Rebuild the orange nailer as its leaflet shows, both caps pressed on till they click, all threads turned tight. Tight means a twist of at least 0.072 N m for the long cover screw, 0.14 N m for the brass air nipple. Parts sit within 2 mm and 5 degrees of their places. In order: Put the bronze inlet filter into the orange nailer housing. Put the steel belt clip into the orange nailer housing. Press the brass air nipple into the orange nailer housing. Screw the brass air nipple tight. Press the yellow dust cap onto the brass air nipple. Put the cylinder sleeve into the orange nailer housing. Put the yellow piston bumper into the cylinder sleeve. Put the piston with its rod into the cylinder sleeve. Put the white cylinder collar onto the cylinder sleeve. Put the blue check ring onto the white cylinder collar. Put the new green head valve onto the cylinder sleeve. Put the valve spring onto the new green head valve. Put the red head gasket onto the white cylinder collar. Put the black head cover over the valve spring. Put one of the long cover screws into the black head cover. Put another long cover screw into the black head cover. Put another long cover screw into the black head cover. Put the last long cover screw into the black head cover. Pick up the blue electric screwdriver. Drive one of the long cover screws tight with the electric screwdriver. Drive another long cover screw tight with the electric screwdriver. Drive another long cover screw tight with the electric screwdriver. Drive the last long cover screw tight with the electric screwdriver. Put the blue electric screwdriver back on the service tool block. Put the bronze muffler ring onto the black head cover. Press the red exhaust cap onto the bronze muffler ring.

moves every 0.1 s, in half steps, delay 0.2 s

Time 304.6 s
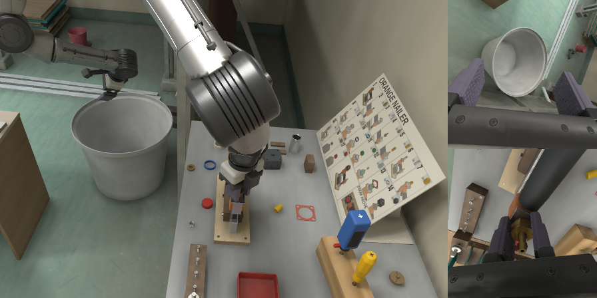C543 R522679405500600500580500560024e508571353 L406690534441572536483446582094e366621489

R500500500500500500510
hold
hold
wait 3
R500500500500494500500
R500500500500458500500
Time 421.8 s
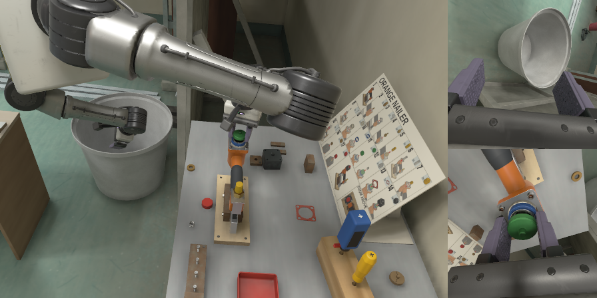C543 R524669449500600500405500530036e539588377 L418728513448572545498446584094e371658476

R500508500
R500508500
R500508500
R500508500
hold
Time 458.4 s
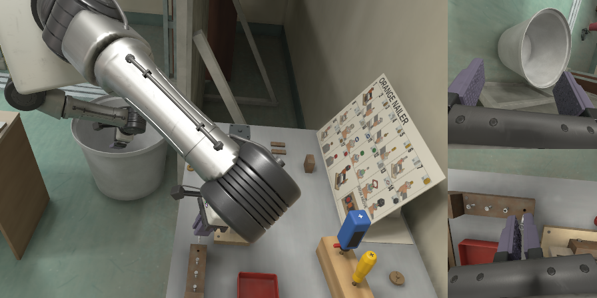C543 R500690384464593491477500597008e514590329 L418728513448572545498446584094e371658476

R545432561
R550430567
R552430567
R550430565
R548432567
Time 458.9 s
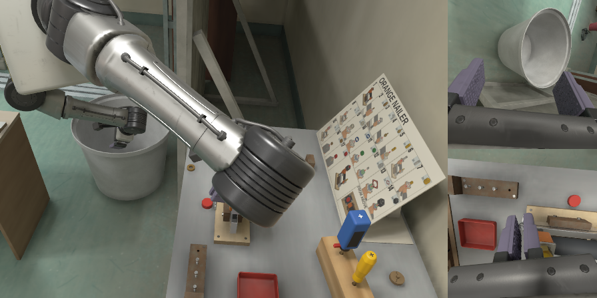C543 R510671397464593491477500597008e519585333 L418728513448572545498446584094e371658476

R547438573500502500500
R544446582500506500500e543484563
R537456592500516500500
R529464599502524500500
R524474602502528500500
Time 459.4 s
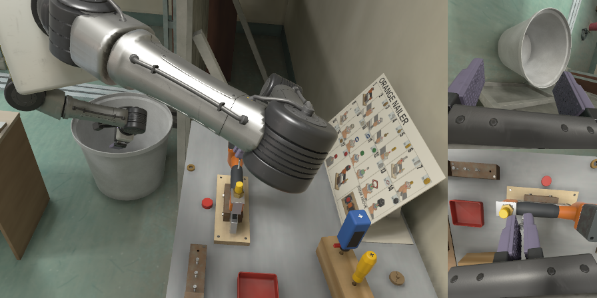C543 R523653417464593492480500598008e529581345 L418728513448572545498446584094e371658476

R519484596500528500500
R514508569500518500500
R506530536502508500500
R501526512502504500500
hold
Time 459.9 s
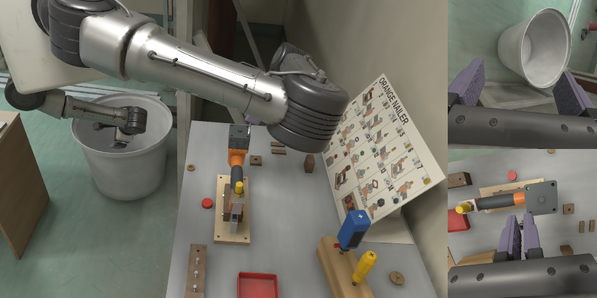C543 R529648442463593500501500600008e537582364 L418728513448572545498446584094e371658476

hold
hold
hold
R500502498
R500504498500500498500
R500506498
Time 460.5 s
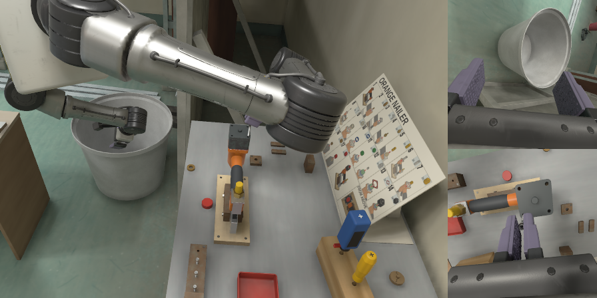C543 R529652444463593502503500600008e537584365 L418728513448572545498446584094e371658476

R498506500
R500506500
R500508500
R500510500
R500510500
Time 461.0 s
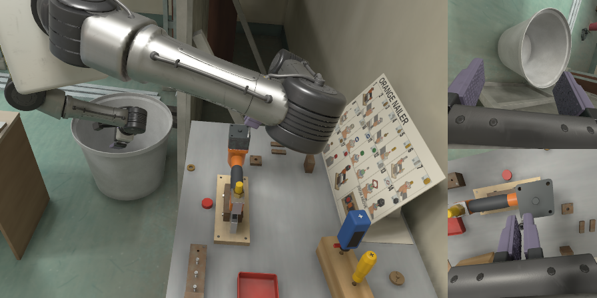C543 R529653443463593501503500600008e537585365 L418728513448572545498446584094e371658476

R500510500
R500510500
R500512500
R500512500
R500510500
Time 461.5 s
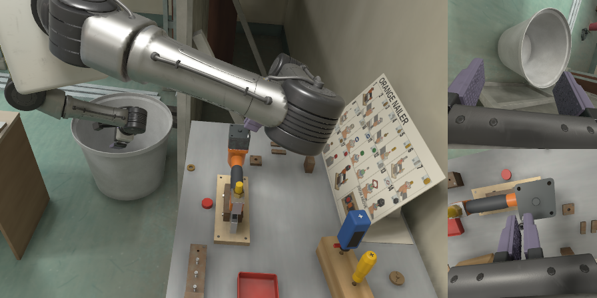C543 R529656443463593501503500600008e537586366 L418728513448572545498446584094e371658476

R500510500
R500512500
R500512500
R500510500e503496506
R500510500e503496506
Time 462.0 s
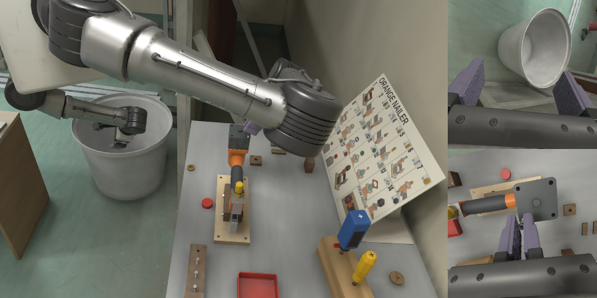C543 R529659443463593501503500600008e537588366 L418728513448572545498446584094e371658476

R500510502e500504502
R500512500
R500510500
R500510500
hold
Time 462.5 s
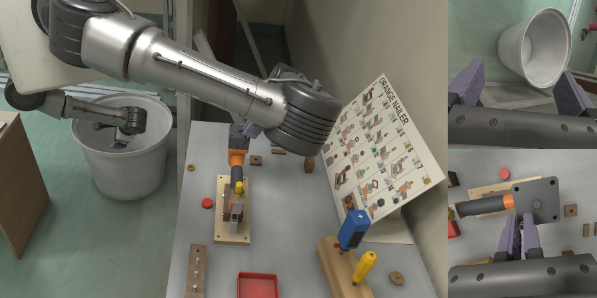C543 R529662443463593501503500600008e537588367 L418728513448572545498446584094e371658476

hold
hold
R502500500500500500511
hold
hold
hold
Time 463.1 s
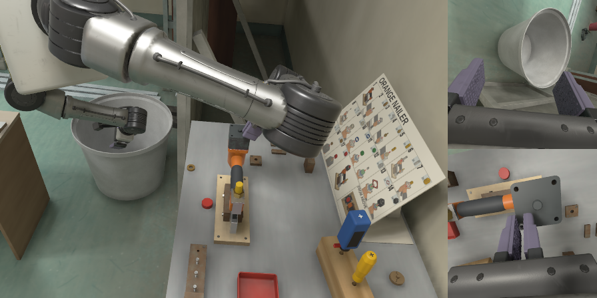C543 R529663443463593501503500600008e537589368 L418728513448572545498446584094e371658476

hold
hold
R500496500
R500482500
R500466500
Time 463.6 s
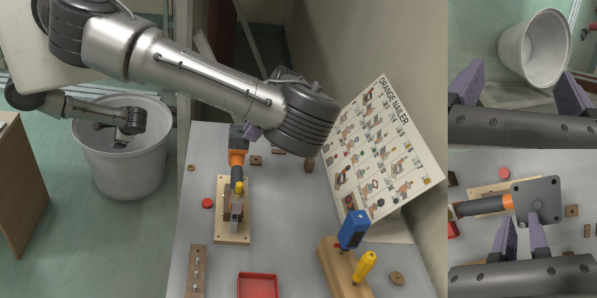C543 R530663443463593501503500600019e537589368 L418728513448572545498446584094e371658476

R500462500
R498470500
R498482500
R500494500
hold
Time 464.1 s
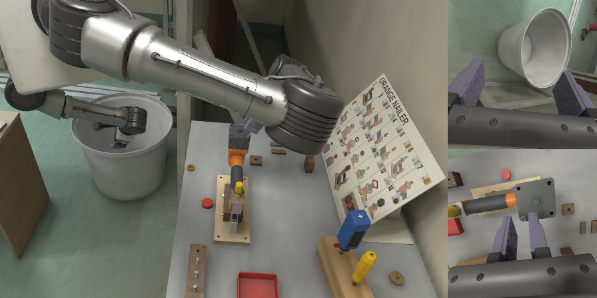C543 R529655443464593501503500600019e537586366 L418728513448572545498446584094e371658476

hold
B500500499
B500500491
B500500475
B500500458
B500500445
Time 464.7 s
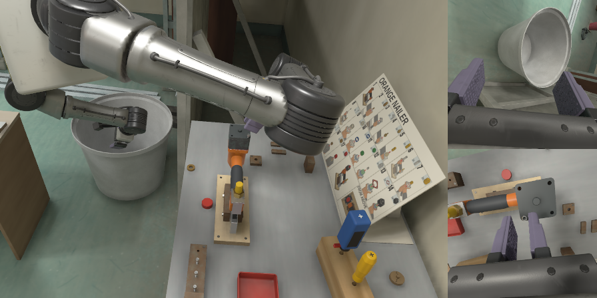C543 R529655442463593502504500600019e537586365 L419728513448572546498446584094e371658476

B500500437
B500500434
B500500436
B500500444
B500500456
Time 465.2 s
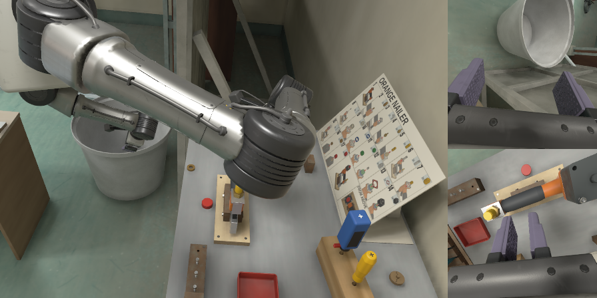C543 R527655418465593509524500597019e518586341 L434728510459572555516446582094e380658484

B500500473
B500500489
hold
hold
hold
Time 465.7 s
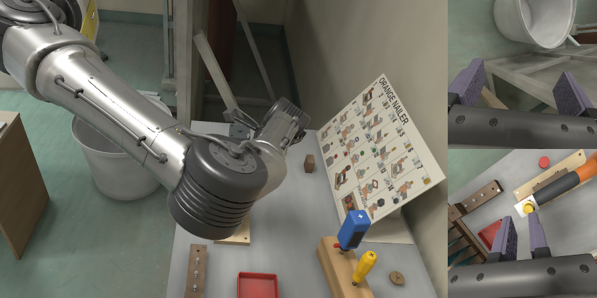C543 R523655402466593514538500593019e503586327 L443728506467572561527446580094e386658488

hold
R482504480498496496510
R465512462497490490500
R454534449496486486500
R454554449496484482500
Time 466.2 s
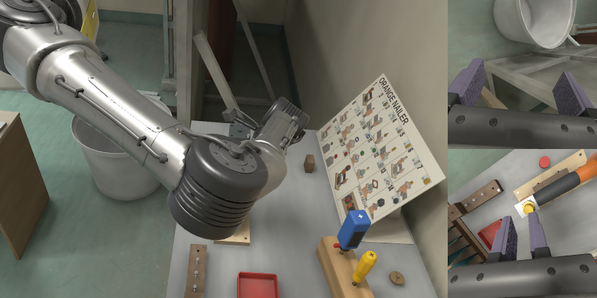C543 R522655401467594513536500593019e503585326 L443728506467572561527446580094e386658488

R459570454496484482500
R465576458496484482500
R467580459496484482500
R465580462496484482500e479524488
R465580462498484482500
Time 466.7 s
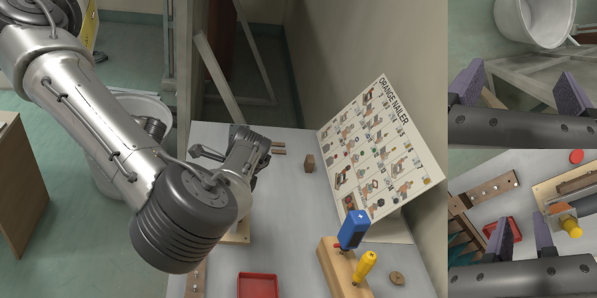C543 R511671388481598506522499597029e493590317 L443728506467572561527446580094e386658488

R465578462498484482500
R467578461496484484500
R472576469496486486500
R484564480499492490500
R493548491e501522512
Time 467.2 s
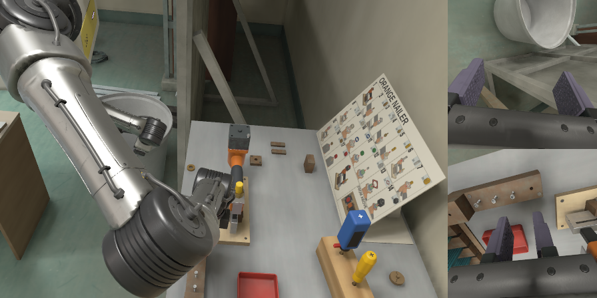C543 R501692377496600501507499600029e486597314 L443728506467572561527446580094e386658488

R500526498
R500508500
hold
hold
R502512500498500500493
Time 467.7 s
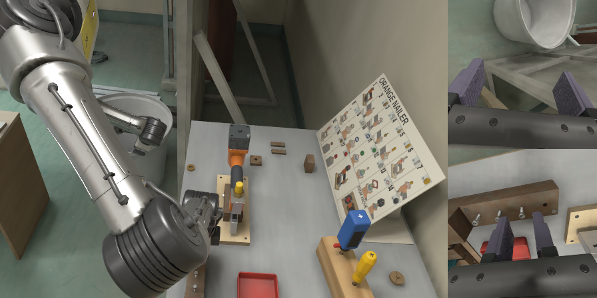C543 R499703375500600501503499600029e486602315 L443728506467572561527446580094e386658488

R502526500
R500530502500500500500
R498526500
R500516500
R500506500
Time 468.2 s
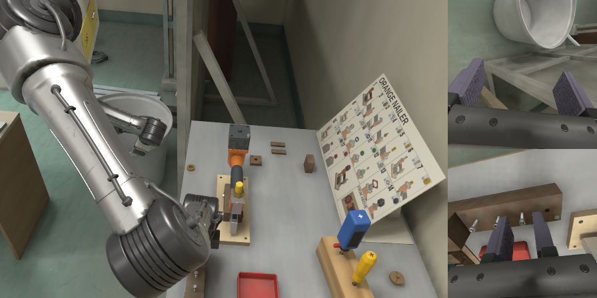C543 R499708375500600500503500600027e486605317 L443728506467572561527446580094e386658488

hold
R500500498500500500478
hold
hold
hold
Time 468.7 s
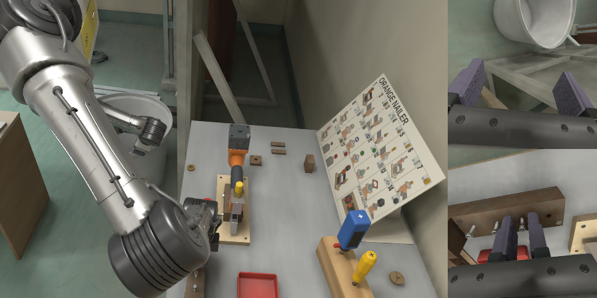C543 R499710375500600500503500600013e486606318 L443728506467572561527446580094e386658488

hold
hold
R500474500
R500446500
R500434502
R501434508e500464484
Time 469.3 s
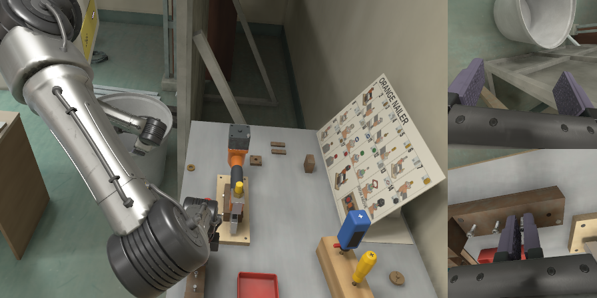C543 R499708375500600500503500600008e486605317 L443728506467572561527446580094e386658488

R507436529500506500500
R514436551500510500500
R518438572500514502500
R520440584500516502500
R522438588500518500500e552500550
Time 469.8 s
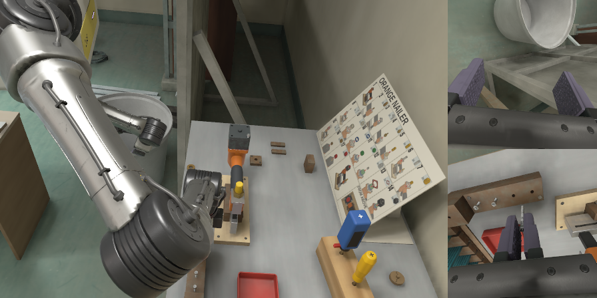C543 R500690380501600500507500600008e487598314 L443728506467572561527446580094e386658488

R522438588500518500500e557496558
R522438588500516500500
R522440588500516500500
R522440590500518500500
R524440590500518500500
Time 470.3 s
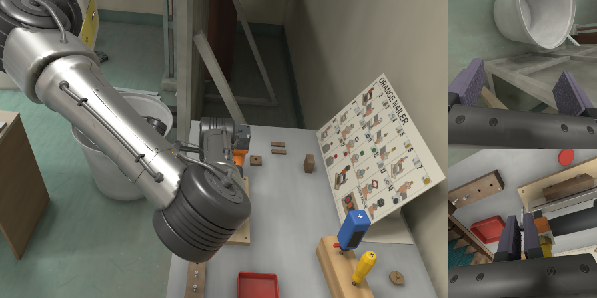C543 R506673404500600500523500597008e501597328 L443728506467572561527446580094e386659488

R524438588500516500500e547484577
R522440588500516500500e546478581
R523446592500516500500
R523454596500518500500
R525462600500518500500
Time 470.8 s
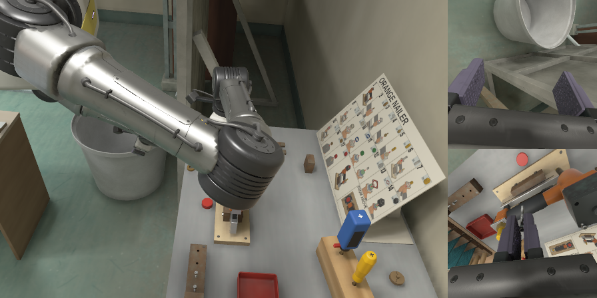C543 R512656428500600499539501592008e514594348 L443728506467572561527446580094e386658488

R525474596500516500500
R516502569502510498500
R508526537502506498500
R504526514
R500510502500500500500
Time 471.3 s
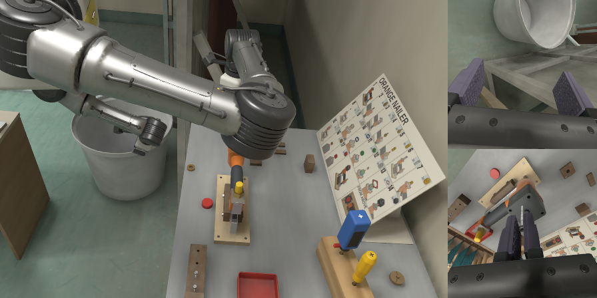C543 R518648453500600499552501586008e520594372 L443728506467572561527446579094e386658488

hold
hold
hold
R500502500
R502504500502500500500
R500506500
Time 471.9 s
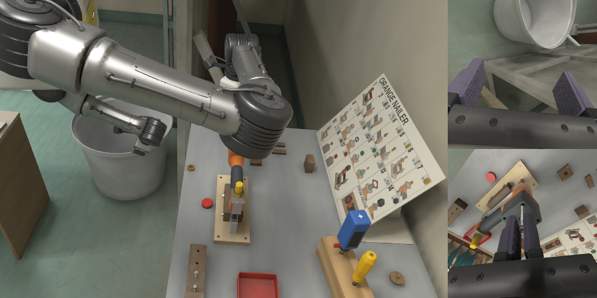C543 R518652454500600500553500585008e520596374 L443728506467572561527446580094e386658488

R500506500e502494498
R500506500e502494500
R502506500
R500510500
R498510500
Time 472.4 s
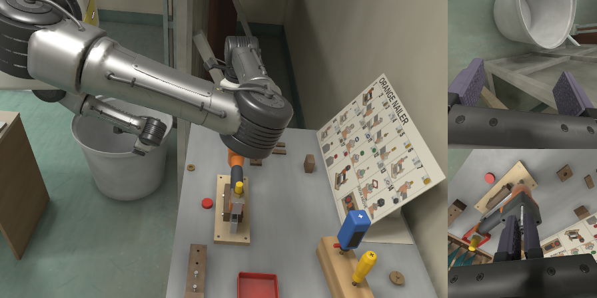C543 R519653455500600500553499585008e520596373 L443728506467572561527446580094e386658488

R500510500
R500512500
R500512500
R500510500
R500510500
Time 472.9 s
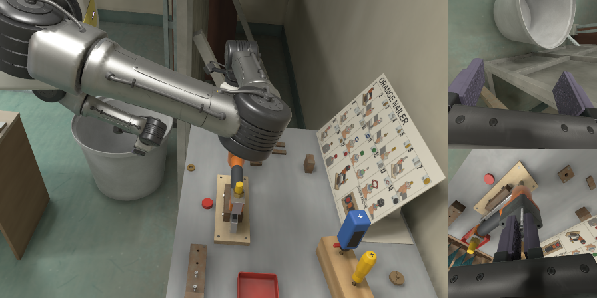C543 R519656454500600500553500585008e519597374 L443728506467572561527446580094e386658488

R500512500
R500512500
R500510500
R500510500
R500510500
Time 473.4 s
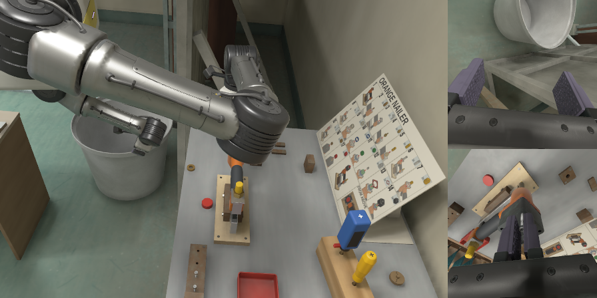C543 R519659454500600500553500585008e519599374 L443728506467572561527446580094e386658488

R500510500
R500510500
R500512500
R500510500
R500506500
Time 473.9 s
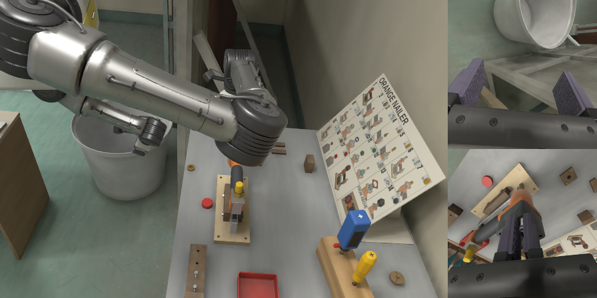C543 R519662454500600500553500585008e518601374 L443728506467572561527446580094e386658488

hold
hold
hold
R500500500500500500511
hold
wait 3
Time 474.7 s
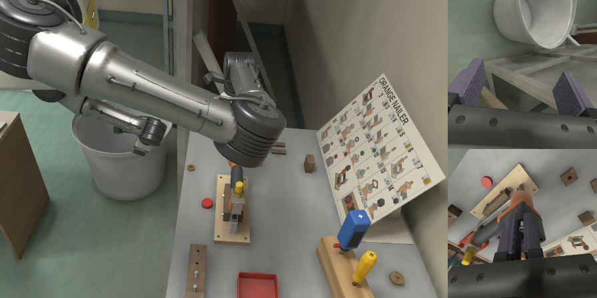C543 R519663454500600500553500585008e518602374 L443728506467572561527446580094e386658488

hold
R497486494500498500510
R496462486500496500500
R491460459500492500500
R485480421500488500500e493476424
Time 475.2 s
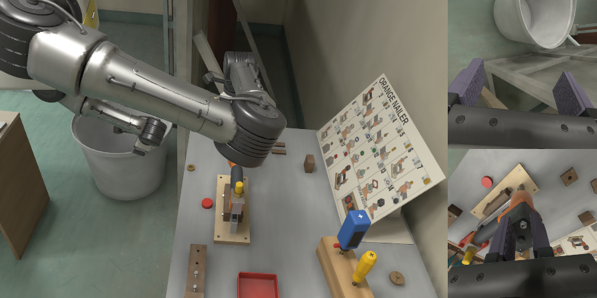C543 R518662454500600500552500585027e518601374 L443728506467572561527446580094e386658488

R476502396498486500500
R474516392498484500500
R476532398500484500500
R477544402500484500500
R477552404500484500500e456502416
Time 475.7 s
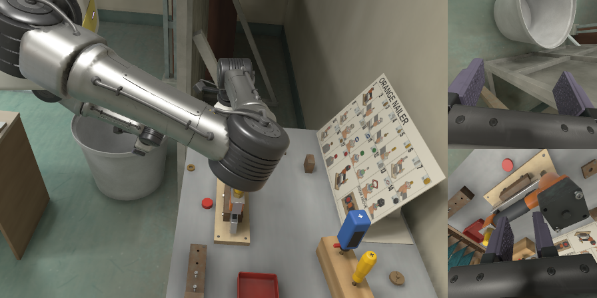C543 R514658433501600500542500591029e515596353 L443728506467572560527446580094e386658488

R479556406500484500500
R479558406498484500500
R479558406498484500500
R477558408500484500500
R479558406500484500500e447494442
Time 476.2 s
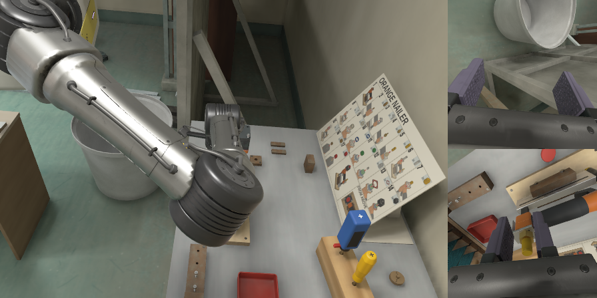C543 R508672407501600500528500596029e502598330 L443728506467572560527446580094e386658488

R479556406500484500500e450490447
R479556406500484500500e450490451
R477558408500486500500
R480558410500486500500
R484556427500488500500
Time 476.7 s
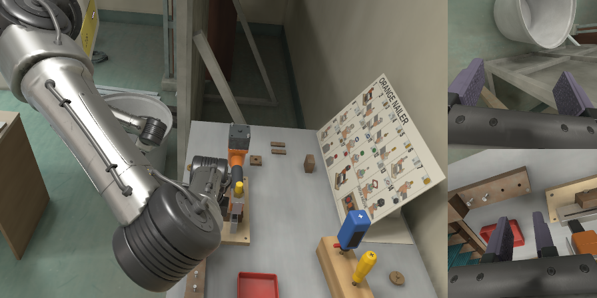C543 R502688381500600500512500599029e488597315 L443728506467572560527446580094e386658488

R491556459500492500500
R498542484
R500518498
hold
R500500498
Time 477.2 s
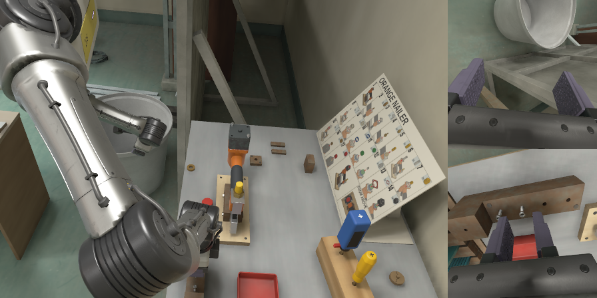C543 R499703366500600501503499600029e481599310 L443728506467572561527446580094e386658488

hold
R500508500498500500493
R502518502
R502528502500500500500
R500530502
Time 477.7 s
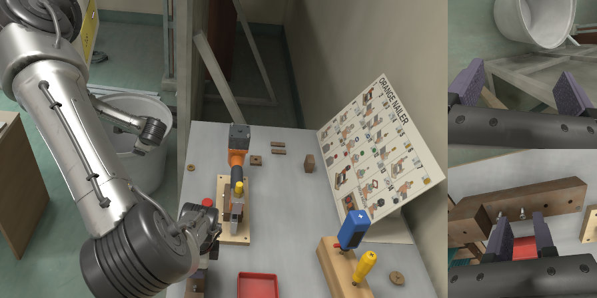C543 R498704365500600500503500600029e481600311 L443728506467572561527446580094e386658488

R498522500
R500510500
hold
hold
R500500500500500500478
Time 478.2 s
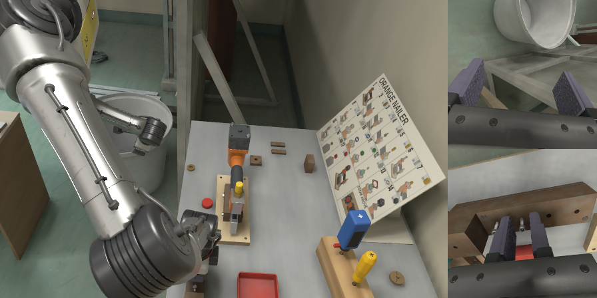C543 R499710366500600500503500600022e482603313 L443728506467572561527446580094e386658488

hold
hold
hold
hold
hold
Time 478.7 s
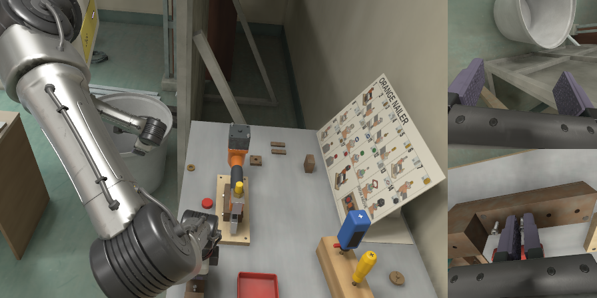C543 R499710366500600500503500600008e482603313 L443728506467572561527446580094e386658488

R500472500e501480492
R500446500
R500436500
R501436506
R507436527500496500500
R514436549500490500500
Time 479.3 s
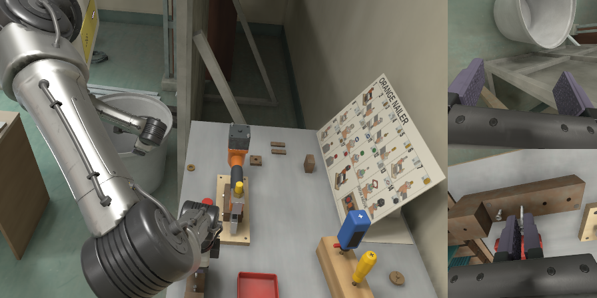C543 R499701366500600500503500600008e481598310 L443728506467572561527446580094e386658488

R518438568500484500500e539488524
R519440580500482500500e552490536
R522440586500482500500
R522438588500484500500
R522438586500484500500
